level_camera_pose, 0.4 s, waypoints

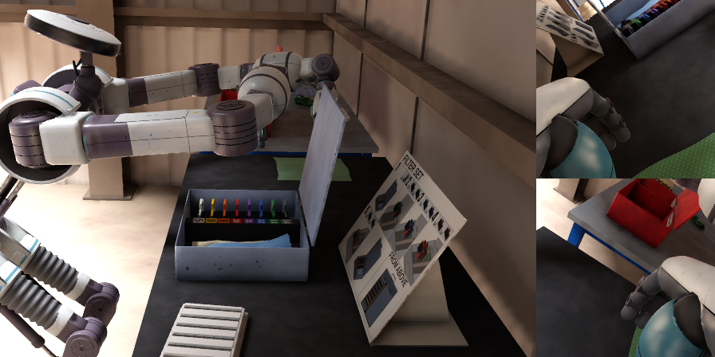R -6 553 1941, -1 100 -1, -4 1 100, 72, tips 22 12 153, 30 104 155, 6 104 154. L 186 557 1947, -1 100 -1, -2 1 100, 72, tips 21 -12 153, 30 -104 155, 6 -104 154. Base. Camera 1535, 1 34 94, 100 -3 0
R498638735499600499496501600072t500500500i500500500m500500500 L546639737499600499498501600072t500500500i500500500m500500500 B500500500

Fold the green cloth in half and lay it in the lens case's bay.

R520651755500600499496501600072 L568652756500600500498500600071t500499500
